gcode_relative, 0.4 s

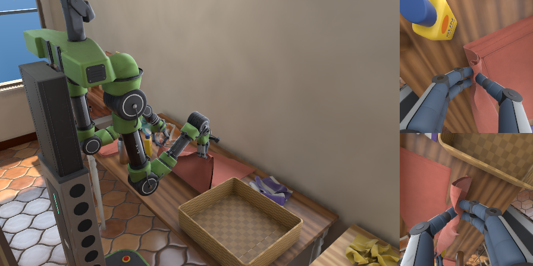R 473 -193 1035, 1 0 -100, -88 -47 -1, 0, tips 0 -21 143, 12 -4 143, -12 -5 143. L 474 197 924, 0 0 -100, 88 -47 0, 1, tips 0 23 144, 12 5 144, -12 5 144. Base. Camera -437 -1216 1920, 57 66 -48, 76 -65 1

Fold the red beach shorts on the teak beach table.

T1 G91 G1 X5.4 Y0.4 Z-2.4 A0.0 B0.2 C0.0 S0.0
T2 G91 G1 X4.8 Y0.3 Z-2.6 A0.0 B0.2 C0.0 S0.0
M100 (base) 87.2 0.8 0.0
